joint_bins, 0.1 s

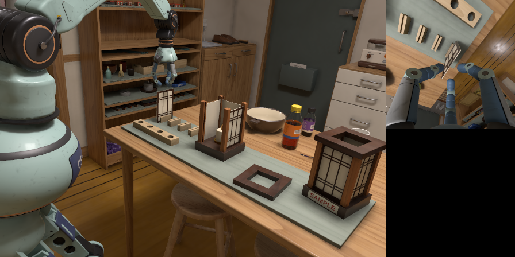R joints -51 51 67 -8 57 -65, 391 493 183, 1 0 -100, -50 87 -1, 32, tips 0 -24 147, 20 12 147, -21 12 147. Torso joints 285. Base. Camera 156 -765 510, 26 89 -38, 96 -26 6

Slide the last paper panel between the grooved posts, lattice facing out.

128 129 128 128 127 128 58 128 128 128 128 128 128 128 128 128 128 128 128 128
